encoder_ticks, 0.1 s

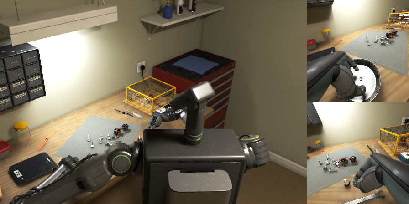R joints 59 -3 36 55 -63 -8, 784 120 929, -35 60 -72, 87 50 0, 0, tips 17 45 148, 21 59 149, 8 52 82, -12 49 73, -26 48 66. L joints -23 62 130 29 -52 78, 428 484 892, 22 -36 -91, -85 -53 0, 32, tips 18 -21 148, 18 -90 149, 7 -52 88, -12 -48 78, -25 -47 71. Torso joints 778. Camera -845 220 2075, 86 -7 -50, -6 -100 4
2724,2016,2462,2676,1327,1951,0,17,45,148,21,59,149,8,52,82,-12,49,73,-26,48,66,1782,2757,3525,2383,1455,2935,32,18,-21,148,18,-90,149,7,-52,88,-12,-48,78,-25,-47,71,778

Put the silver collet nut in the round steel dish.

2724,2016,2460,2677,1328,1951,0,17,49,146,21,60,149,8,52,82,-12,49,73,-25,47,66,1799,2783,3547,2394,1434,2966,32,18,-22,149,18,-90,149,7,-52,88,-12,-48,79,-25,-47,71,779
